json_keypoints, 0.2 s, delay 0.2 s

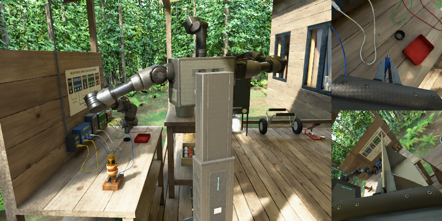R 482 -328 1365, 30 91 -29, 76 -42 -50, 3. L 382 417 953, 54 11 -84, 20 -98 0, 11. Base. Camera -1242 607 1471, 93 -28 -23, -29 -96 -3
{"right": {"points": [445.8, -436.9, 1399.9, 473.6, -323.4, 1370.5, 490.9, -332.9, 1359.0]}, "left": {"points": [317.4, 403.5, 1053.6, 385.2, 401.4, 953.4, 378.8, 432.2, 953.3]}, "base": [0.0, 0.0, 0.000]}

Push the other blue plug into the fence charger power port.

{"right": {"points": [447.2, -436.8, 1398.9, 476.2, -323.4, 1370.5, 491.3, -331.6, 1360.3]}, "left": {"points": [318.1, 403.8, 1053.2, 384.7, 407.1, 952.9, 380.5, 427.1, 952.9]}, "base": [89.2, 3.2, 0.073]}
